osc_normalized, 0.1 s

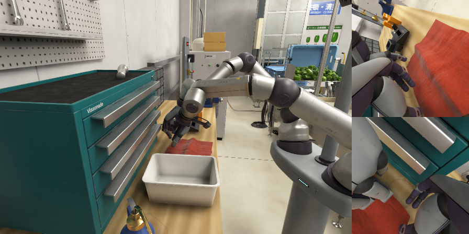R 634 -222 42, -19 6 -98, 97 -15 -19, 44, tips 16 21 137, 25 82 138, 6 82 138, -11 31 88. L 652 -98 64, 47 -3 -88, 27 96 11, 45, tips 16 -21 137, 25 -82 138, 6 -82 138, -11 -31 88. Camera 747 703 464, -12 -94 -33, -99 12 -1

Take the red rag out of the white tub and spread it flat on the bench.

[-0.003, -0.002, 0.023, 0.000, 0.000, 0.000, 0.15, 0.000, 0.000, 0.000, 0.000, 0.000, 0.000, 0.000, 0.000, 0.000, 0.000, 0.000, 0.000, -0.005, 0.018, 0.040, -0.013, 0.022, 0.073, 0.09, -0.001, 0.017, 0.000, 0.002, -0.017, 0.000, 0.000, -0.018, 0.000, 0.000, 0.000, 0.000]
